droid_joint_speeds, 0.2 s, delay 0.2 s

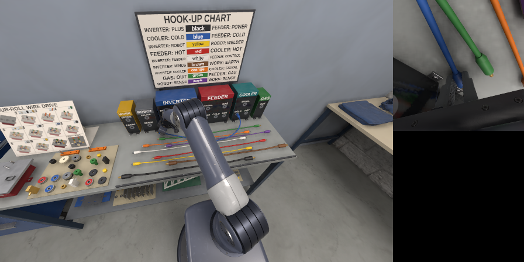R joints -22 66 56 23 39 -64, 663 298 18, 24 36 -90, -93 36 -10, 16. Torso joints 574. Base. Head -8 48. Camera 20 143 718, 66 -9 -74, -14 -99 0

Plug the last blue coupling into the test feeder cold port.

[0.07, -0.44, 0.37, -0.05, -0.01, 0.24, 1.00, -0.001, 0.000, 0.000, 0.00, 0.00, 0.00]
